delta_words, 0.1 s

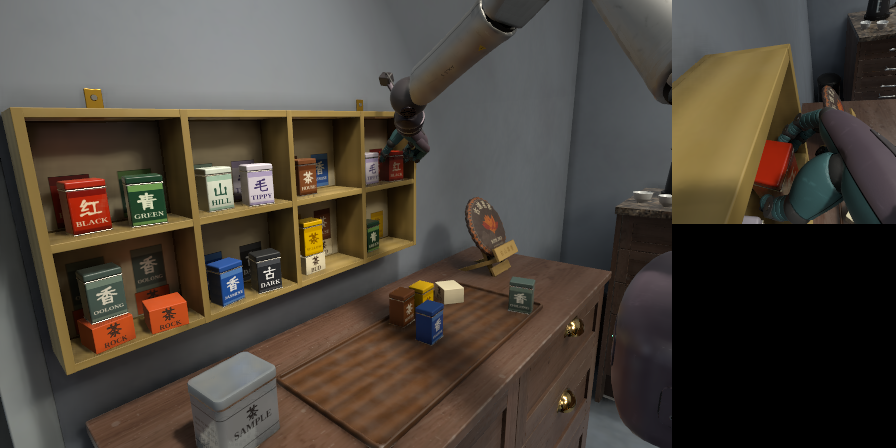R 146 66 1030, -43 68 59, 81 0 59, 58, tips 15 10 124, 24 83 125, 6 83 125, -10 41 66, -21 40 59. Base. Camera 1241, -1 22 97, 100 4 0

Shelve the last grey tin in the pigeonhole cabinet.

R right 16 up 4 near 22 open 1t500500500i500501500m500501500r500500500l500500500 B500500500
